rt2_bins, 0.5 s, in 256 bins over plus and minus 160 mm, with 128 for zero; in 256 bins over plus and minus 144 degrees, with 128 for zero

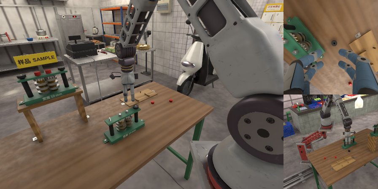R 606 -437 134, -1 0 -100, 13 -99 0, 42, tips 19 -29 146, 18 29 147, -18 29 147, -18 -29 147. Base. Camera 501 223 516, 5 -87 -49, -100 -5 -2

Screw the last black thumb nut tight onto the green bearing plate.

0 137 109 84 128 128 173 170 128 128 128 128 128 128 128 128 128 128 128 128 128 128 128
